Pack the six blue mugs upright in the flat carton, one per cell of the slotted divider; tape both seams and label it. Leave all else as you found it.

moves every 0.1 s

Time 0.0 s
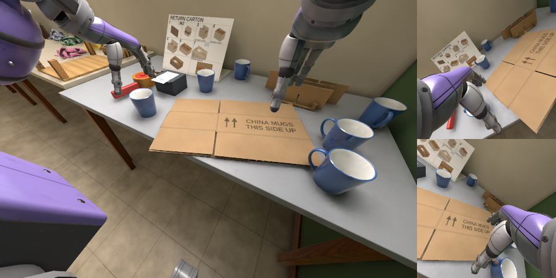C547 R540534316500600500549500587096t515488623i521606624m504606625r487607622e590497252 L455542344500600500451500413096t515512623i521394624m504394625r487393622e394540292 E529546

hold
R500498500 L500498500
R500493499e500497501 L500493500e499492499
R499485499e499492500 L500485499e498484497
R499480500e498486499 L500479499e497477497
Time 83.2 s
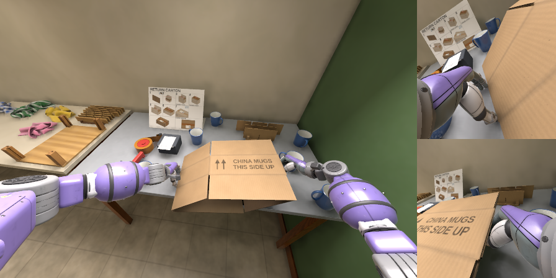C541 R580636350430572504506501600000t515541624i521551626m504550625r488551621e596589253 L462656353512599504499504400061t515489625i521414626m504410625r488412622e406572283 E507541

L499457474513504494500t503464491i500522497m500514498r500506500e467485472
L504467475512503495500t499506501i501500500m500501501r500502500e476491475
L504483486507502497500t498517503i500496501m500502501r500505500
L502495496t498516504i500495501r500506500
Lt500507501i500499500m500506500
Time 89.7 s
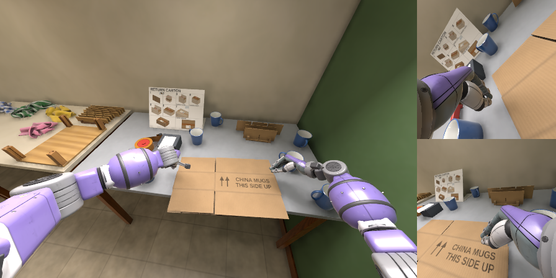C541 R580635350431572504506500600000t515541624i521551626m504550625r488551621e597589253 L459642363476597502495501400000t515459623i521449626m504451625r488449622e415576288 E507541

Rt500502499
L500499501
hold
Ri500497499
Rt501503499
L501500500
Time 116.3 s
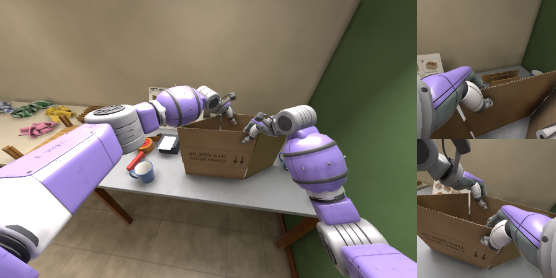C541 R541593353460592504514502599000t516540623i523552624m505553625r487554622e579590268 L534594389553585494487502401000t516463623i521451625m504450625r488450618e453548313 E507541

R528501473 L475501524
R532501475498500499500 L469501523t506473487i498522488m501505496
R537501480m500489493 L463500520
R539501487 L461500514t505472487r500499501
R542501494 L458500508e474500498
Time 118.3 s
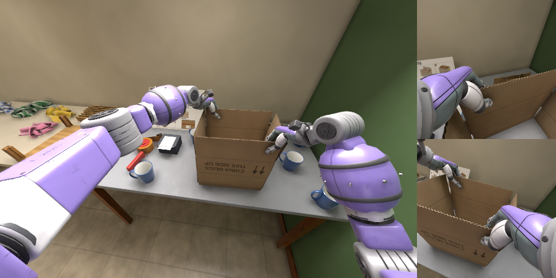C541 R559593341462592500514505599000t515540623i523552624m503553625r487554622e591591258 L516594400553585497487505401000t516462623i521450625m505450624r488449619e451550312 E507541

Rt503524489i497488494m501491495r501494497 Lt503480492i498518491m500505498
Rt501508497i499496498m501497498r500498499 Lt501493498i499506498m500502500
Rt500499500i501500500m500501500r500501500 L500501500t500501500i500499500m500499500r500499500
Rt500499500i501501500r500502500 Lt500501500i500499500r500498500
Rt500499500i501502500m500502500r500502500 L500501500t500501499i500498499m500498499r500497500
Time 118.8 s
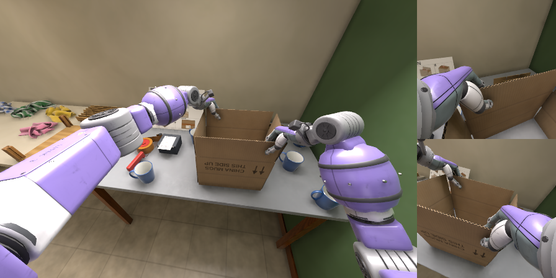C541 R559593341462592500514506599001t515537624i523553624m503554625r487555622e591591258 L517594400553585497487505401001t516464623i521448626m505448624r488448619e451550312 E507541

Rt500499500i500503500m500503500r500503500 Lt500502500m500497500r500497500
Rt500495500i500507501m500507500r500508500 Lt500505500i500492500m500492500r500494501
Rt500488500i499513501m500512500r500515500 Lt499512501i500485500m500487501r500490501
Rt500484500i499517501m500514500r500520499 Lt499516501i500482500m500483501r500484502
Rt500485501i498516501m500515501r501511499 Lt499515501i500483500m499485501
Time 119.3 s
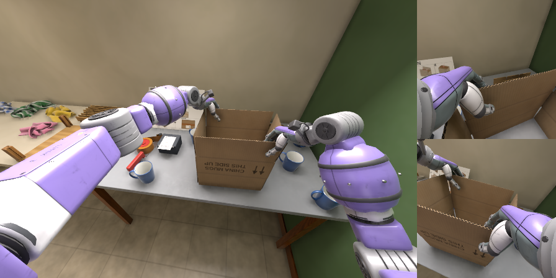C541 R559594341462592500514506599031t515524624i523569625m503569625r487574622e591591258 L517594400553585497487505401032t515478624i521431625m505432625r488433621e451550312 E507541

Rt500491500r500507500 Lt500508500m499489500r499488501
Lr499492500
Rt500498500 Lm500497500
hold
Lr500499500
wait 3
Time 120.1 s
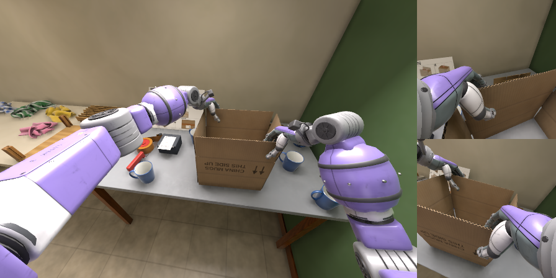C541 R559594341462592500514506599045t515516625i521576626m503576626r487577622e591591258 L517594400553585497487505401045t515484624i521424625m504423625r487423621e451550312 E507541

R500498500 L500498500
R500486500 L500486500
R501472501 L499472500
R506464507 L493464495500500502500e483477502
R513465514501500499500 L484465490499500505500
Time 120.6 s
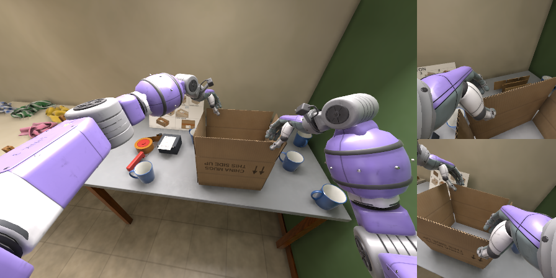C541 R560582343462592500514505599045t515516625i521576626m503576626r487577622e592586263 L514582399551586498487505401045t515484624i521423625m504423625r487423621e447544313 E507541

R521473523 L475473484499500507500
R528483531501500498500 L468483478499500507500
R532492535502500498500 L463492475498500507500
R534497538503500498500 L459497473498500508500
R534501538 L460499473499501508500
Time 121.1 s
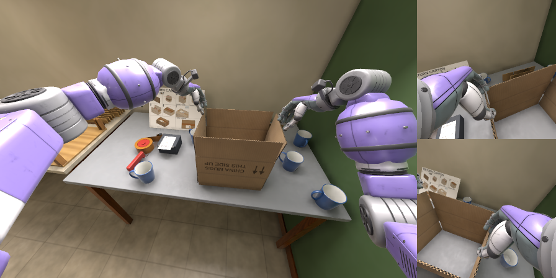C541 R576575361465593502514503599045t515516625i521576626m503576626r487577622e594574274 L496575387539592497487502401045t515484624i521423625m504423625r487423621e426537308 E507541

R532501535502500498500 L463500475499501507500e465492483
R520501522 L477500484498500505500
R508501508 L491500494
hold
hold
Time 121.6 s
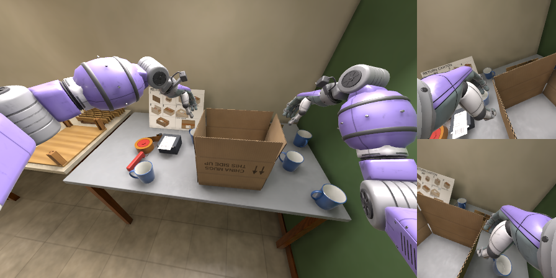C541 R584576369466594503513501599045t515516625i521576626m503576626r487577622e594568278 L487576381534594495487500401045t515484624i521423625m504423625r487423621e416535304 E507541

hold
R499500500 B504496504
B511490511
B519483519
B527478526
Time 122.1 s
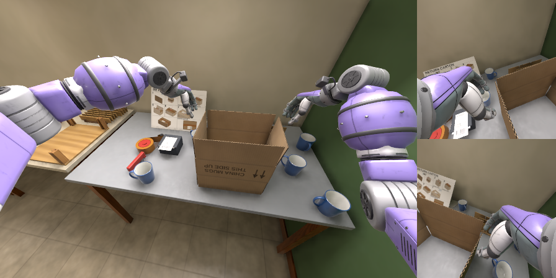C541 R584575369466594504514501599045t515516625i521576626m503576626r487577622e593568277 L487575381534594495487500401045t515484624i521423625m504423625r487423621e416535304 E508541

B533472532
R501501502 B537469535
B539467538
B539467539
B537469537
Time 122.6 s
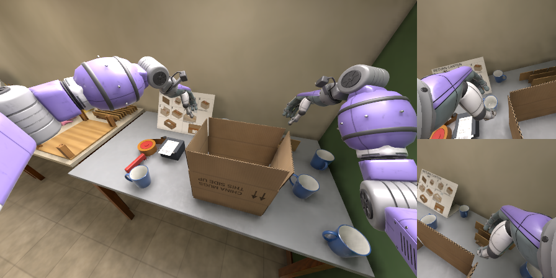C541 R584576369466594504514501599045t515516625i521576626m503576626r487577622e592568275 L487576381534594495487500401045t515484624i521423625m504423625r487423621e415535303 E507541

B534472533
B529476528
B523480523
B516486516
B508493508
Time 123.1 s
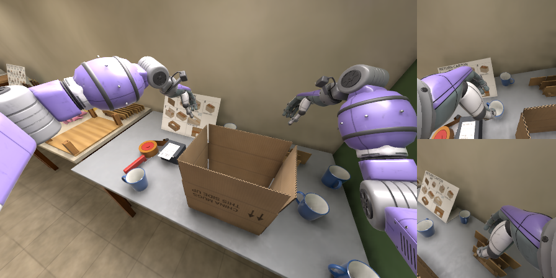C541 R583576369466594504514501599045t515516625i521576626m503576626r487577622e593568277 L487576381534594495487499401045t515484624i521423625m504423625r487423621e415535303 E507541

hold
hold
hold
hold
hold
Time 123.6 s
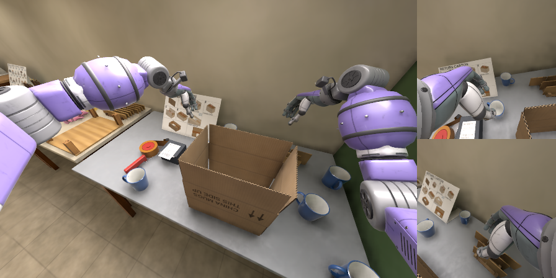C541 R584576369466594504514501599045t515516625i521576626m503576626r487577622e594568279 L487575381534594495487500401045t515484624i521423625m504423625r487423621e416535304 E508541

hold
hold
R497500478500503500500m501501500 L499500488500503500500t500501500i500498500m500498500r500498500
R495500456500506500500t500494500i500506500m501506500r500506500 L498500476500506500500t500507500i500493500m500493500r500493500
R494500446500507500500t500489500i500512500m500512500r500512500 L498499470500507500500t500512500i500487500m500487500r500487500
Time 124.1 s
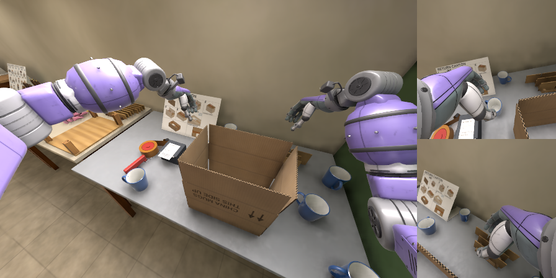C541 R582576357467594506519500598051t515514625i521580626m504580626r487581622e597573272 L487576375533594494482500402053t515487624i521419625m504419625r487418621e413535302 E507541

R494499445500506500500t500484500i500516500m500516500r500516500 L498499471500507500500t500516500i500484500m500484500r500484500
R493500447500506500500t500483500i500517500m500517500r500516499 L498500472500507500500t500516500i500484500m500484500r500484500
R493501447499507501500r500511499 L498500472500507500500i500490500m500490500
R494500447499507501500 L498500472499507500500
R494501446499506500500r500502500e517505460 L498501472499507500500
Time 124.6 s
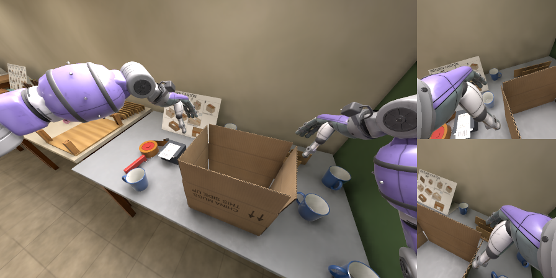C541 R579575329468594512532499595090t515494625i521599626m504599626r487599621e603584252 L485575360532594490469500405090t515506624i521400625m504401625r487400622e404536295 E507541

R494503449499506500500e523497455 L498503473500507499500e486498487
R495509456499505500500e519496455 L498509476500506499500
R496526473499503501500e505507459 L498526486499504500500
R497541491 L501541495
R490535503 L508535498
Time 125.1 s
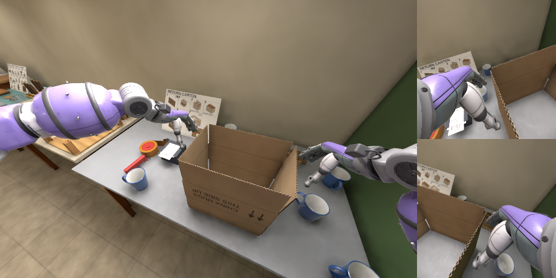C541 R577585314468594513538500593090t515494625i521599626m504599626r487600621e608587231 L485586351532594487463500407090t515506624i521400625m504401625r487400622e399539291 E507541

R481520508 L515519495
R474508510 L522508491
R470505511 L527505489
R471507512500500499500 L528506489501500501500
R471512512499499498500 L529511489501500502500t501500501
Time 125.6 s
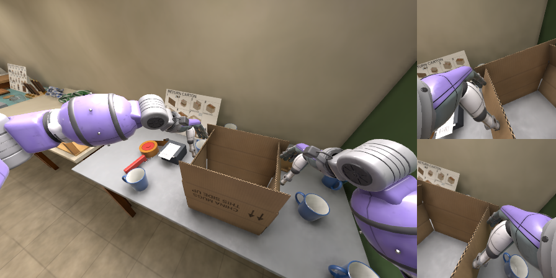C541 R563592320470594513538499592091t515494625i519601625m504599626r487600621e601591238 L497592347531594488463500407090t514506624i519401625m504401625r487400622e405542295 E507541

R474518510498499497500 L527518489501501504500
R477523509497499495500i503498501 L524524490501501505500t502499500i503500500
R481528508495499494500 L520528492501501508500t502499500e522509514
R484531507493499493500i503496501 L517531494501501510500i504501501e524508514
R486532506492499491500i503496500 L514532496501501512500i503502501
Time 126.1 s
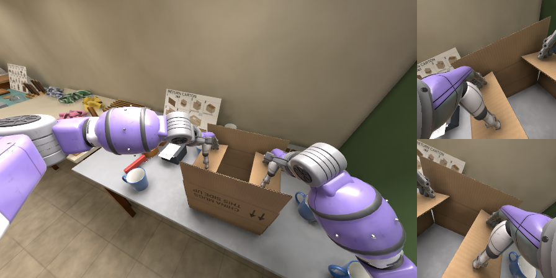C541 R553605324481598506539502592090t515494625i522598626m503600625r487600621e594595245 L507605343518598491463498407090t516505625i522401626m503401625r487400622e416547302 E507541

R488534505491498490500i500499500 L512534495500501513500t499500500i500501500
R497532501491498489500i499502499 L503533498501501514500
R506529497492499490500 L494530502502501513500i498499500
R512528494493500493500i499501500 L487526505500500510500r500504501
R515529492493501497500r495498502 L485518507499500505500r499506502
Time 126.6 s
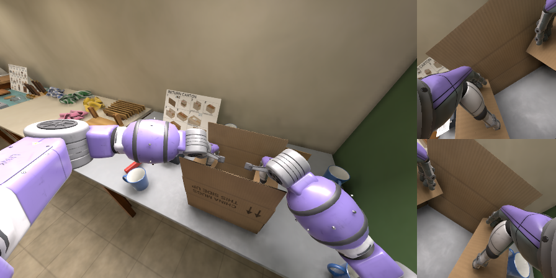C541 R554618324498600496537505593090t515494625i521600625m505600626r491603620e590596249 L506619343498600494462494408090t515505625i521400626m504401625r489398621e425552307 E507541

R498495505501500501500r495496502 L502498502500500499500r498506502
Rr496496502 Lr497504501
Rr497498501 Lr498501500
Rr498500500
Lr498499500
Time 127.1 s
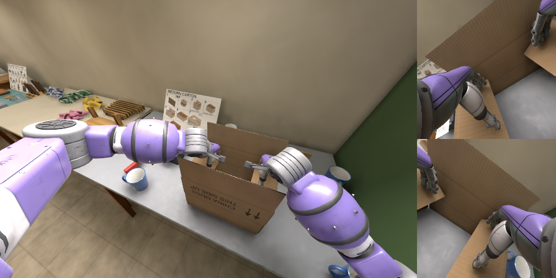C541 R553614325496600500536502593090t515494625i521599626m504600626r488599622e590596249 L508616342500600495462495408090t515505625i521400626m504401625r488402622e425552306 E507541

Re503496500
Re514487504 L499501501r498498500
Re524477509
Rr498500500e527472512 Lr498498500
Re526470513 Lr498498500
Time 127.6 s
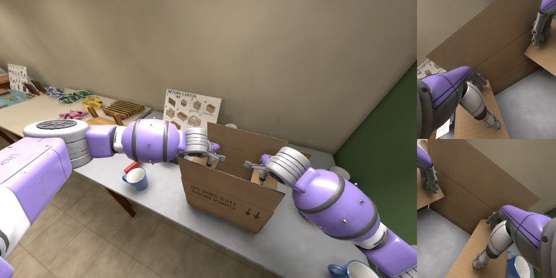C541 R553614326497600500536501593090t515494625i521599626m504600626r488600622e598588253 L508617343500600495462495408090t515505625i521400626m504401625r488402622e425552306 E507541

Re523469513 Lr498497500
R502502499e520469513
Re517468513
Re515468512 Lr498498499
Re512468512
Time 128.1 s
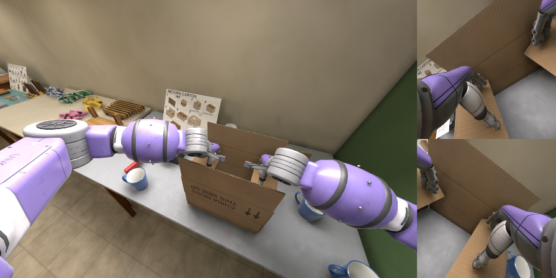C541 R553614326497600500536501593090t515494625i521599626m504600626r488600621e608571260 L508617343500600495462495408090t515505625i521400626m504401625r487400622e425552306 E507541

Rr498499501e510470512 Lr499498499
hold
Re502491502
Rr497499500
hold
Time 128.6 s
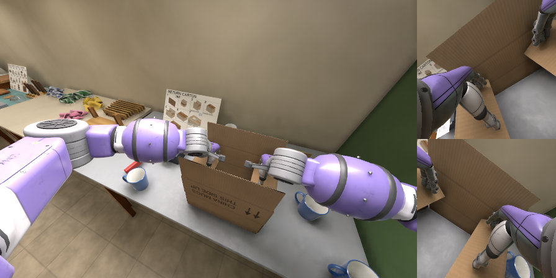C541 R553614326497600500536501593090t515494625i521599626m504600626r488600622e611563264 L508617343500600495462495408090t515505625i521400626m504401625r488400621e425552306 E507541

hold
R502503499r498498500
R501504499498501501500 L501500500499500499500r499500501
R499507498496502503500 L504498498497499498500
R499510497494502503500 L504499498496499499500r499500501
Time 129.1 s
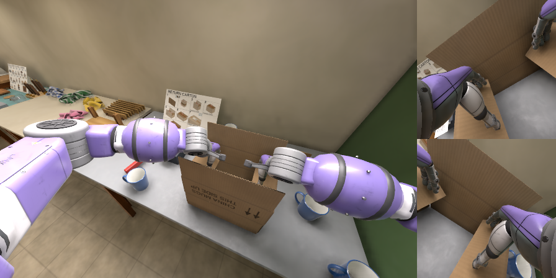C541 R552615326494600497537505593090t515494625i521599626m504600626r487601621e611563264 L509616343502600493463494407090t515505625i521400626m504401625r487399622e426552306 E507541

R505514495495501499500 L497506501498500502500
R511516494496501497500r499497501 L490511504501500504500
R514514493497501498500 L487512504r499501500
R512510494r499497501 L489509504
R508506496 L493505503r498502500
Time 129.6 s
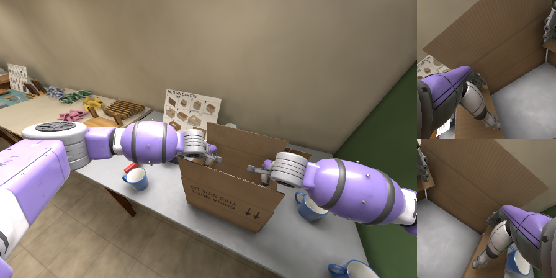C541 R556620323497600493537507593090t515494625i521599626m504600626r488599622e612564262 L504620344498600494462493408090t515505625i521400626m504401625r488399621e424553305 E507541

R504504498499501500500 L497502502499499501500
Lr497502500
Lr497503500
R498497501499501501500 L504495498499500499500
R487483505501501505500r497499500 L515481494498500496500r497502501
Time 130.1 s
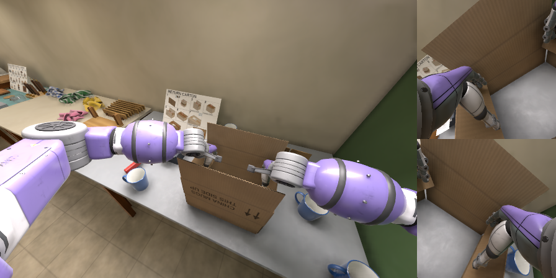C541 R555619324496600493537508593090t515494625i521599626m504600626r488598622e612564262 L505619344499600492462492408090t515505625i521400626m504401625r487401621e424553305 E507541

R480468508502499507500r497500500 L521465493498502494500e503485506
R485456506501496504500 L516454495499505495500r500500501e500476506
R493455503500492501500r501501500 L507454497500509498500r502499500
R499464501501489500500r502501500 L500464496500513500500
R501475500501486500500r502501500e510483495 L497475495500516500500
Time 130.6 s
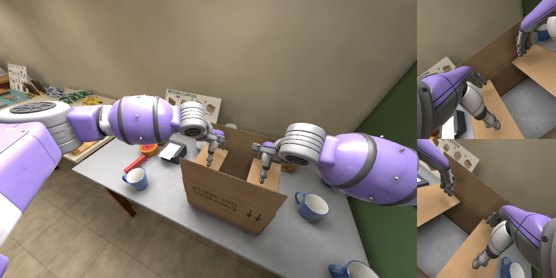C541 R550598326492600495524507597090t515494625i521599626m504599626r487599622e612557265 L510598341502600491448493415090t515505625i521400626m504401625r487401622e423543307 E507541

R502481499501485500500e510484493 L496480496501517499500
R503482500501485500500 L496481496501518499500
R502482500501485500500 L496482496501519499500
R502482499501485500500 L496483496500518499500
R502483499500485500500 L495483496500518499500
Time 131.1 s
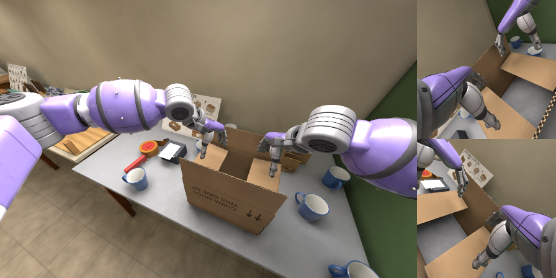C541 R551588325494600495495505600090t515494625i521599626m504600626r488599622e617550261 L508588338501600492422496437090t515505625i521400626m504401625r487400622e417538304 E507541

R502482499500484500500 L495482496501518499500
R503483500501485500500 L496482496501518500500
R503482500501485500500 L496482495501518500500
R503482499501485500500 L496482495501518499500e497492498
R502485499501487500500 L496485496500515499500
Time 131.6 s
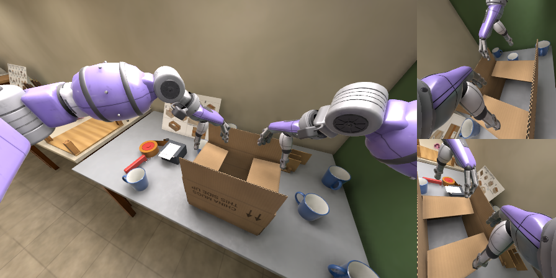C541 R553579325496600495468503595090t515494625i521599626m504600626r488599622e620545258 L506578336500600494406498466090t515505625i521400626m504401625r487400622e414534303 E507541

R501492500501493500500 L497492498500508500500
R500499500500498500500
hold
R500500500 L501500500500500500500
hold
hold
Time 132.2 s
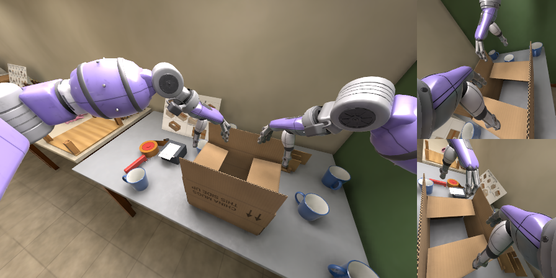C541 R553578325496600496464503593090t515494625i521599626m504600626r488599622e620544257 L505577336500600494405498470090t515505625i521400626m504401625r487400622e414533303 E507541

hold
L500501500
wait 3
R500500510500494500500 L499500490500508500500
R500501520500488500500 L498500480501516500500
R500500525501485499500 L497500476501519499500
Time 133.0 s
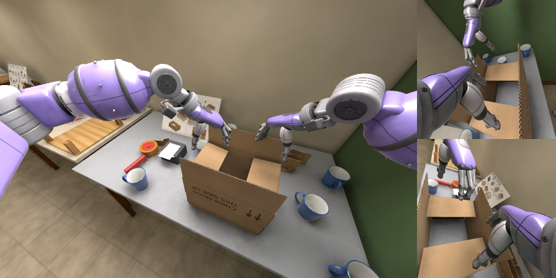C541 R553578330497600495454503589090t515494625i521599626m504599626r488599622e619545260 L505577330499600495401499484090t515505625i521400626m504401625r487400622e414534302 E507541

R500500525502485499500 L497500476501519499500
R500500525502485500500 L498500476501519499500
R501500524501485500500 L498500476500519500500
R501500524501485500500 L498500477500519500500
R500500524501486500500 L497500476501519500500
